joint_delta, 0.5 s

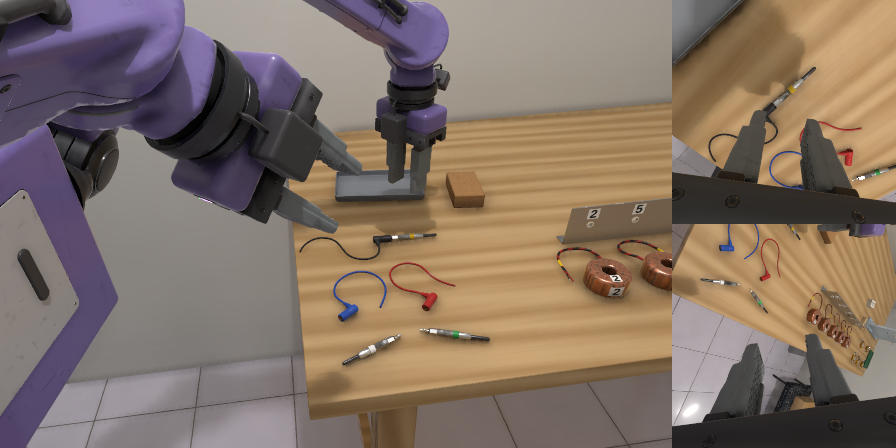R joints 143 28 77 116 94 58 -71, 410 76 294, 46 51 -73, 37 64 68, 40. L joints 153 8 -20 96 21 -66 -138, 494 407 117, 0 0 -100, 73 -69 0, 34. Torso joints 628. Camera 450 -255 494, -9 81 -57, 100 8 -4

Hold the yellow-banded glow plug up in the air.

R508522481565398410701500 L462568555481404542306500
